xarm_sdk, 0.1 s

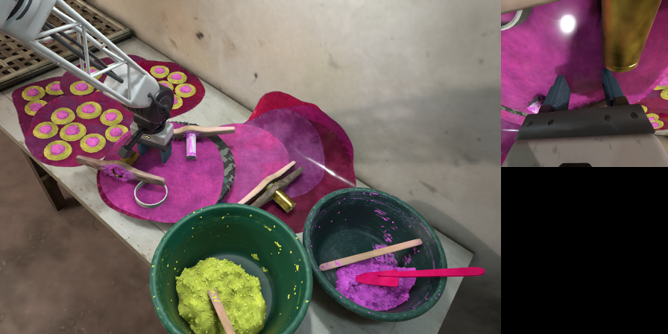R 835 136 55, 0 0 -100, -35 94 -1, 55. Camera 415 -435 857, 54 34 -77, 63 -77 10
arm.set_servo_cartesian([834.5, 135.6, 54.8, -179.7, 0.1, -159.6])
arm.set_gripper_position(493)

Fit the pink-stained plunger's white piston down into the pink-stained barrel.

arm.set_servo_cartesian([834.4, 136.5, 76.8, -180.2, -0.4, -159.1])
